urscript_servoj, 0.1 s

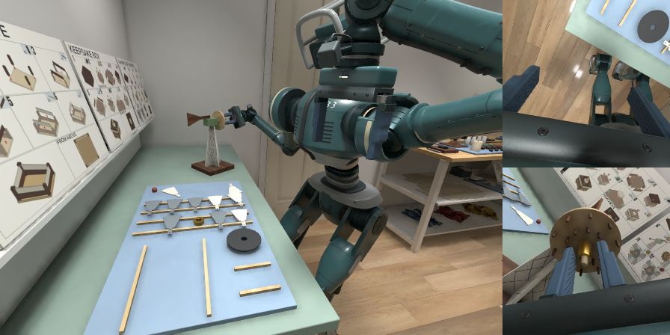R joints -37 26 88 106 129 -81 61, 205 -551 1030, 95 32 -3, 19 -46 87, 28. L joints 141 67 -107 115 -58 109 -129, 331 301 1117, 0 -1 -100, 0 -100 1, 110. Torso joints 335. Base. Camera 665 569 1209, -46 -82 -34, -88 48 4
servoj([-0.6532, 0.4504, 1.5331, 1.8572, 2.2433, -1.4107, 1.0702]) # right
rq_move(191) # right
servoj([2.4683, 1.1712, -1.8605, 2.0071, -1.0171, 1.9075, -2.2550]) # left
rq_move(0) # left
set_torso([0.335])
set_base([0.000, 0.000, 0.0000])

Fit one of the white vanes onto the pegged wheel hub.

servoj([-0.6682, 0.4470, 1.5684, 1.8278, 2.2651, -1.4502, 1.0602]) # right
